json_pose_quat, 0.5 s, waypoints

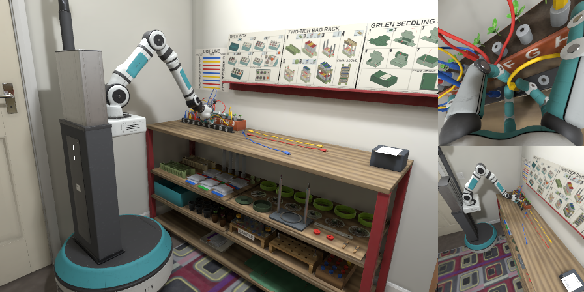R 734 -17 838, 82 13 -55, -55 -8 -83, 15, tips 0 -14 133, 113 -36 129, 11 10 133, -13 11 133, -113 -36 129. Base. Camera -623 -1312 1173, 71 65 -27, 68 -74 2
{"arm": {"position": [0.734, -0.017, 0.838], "rotation": [0.360, -0.669, 0.573, -0.307], "gripper": 0.015, "thumb": [0.000, -0.014, 0.133], "index": [0.113, -0.036, 0.129], "middle": [0.011, 0.010, 0.133], "ring": [-0.013, 0.011, 0.133], "little": [-0.113, -0.036, 0.129]}, "base": [0.000, 0.000, 0.000]}

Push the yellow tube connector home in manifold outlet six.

{"arm": {"position": [0.732, -0.013, 0.829], "rotation": [0.362, -0.668, 0.573, -0.307], "gripper": 0.020, "middle": [-0.001, 0.021, 0.132], "ring": [0.002, 0.019, 0.132]}}
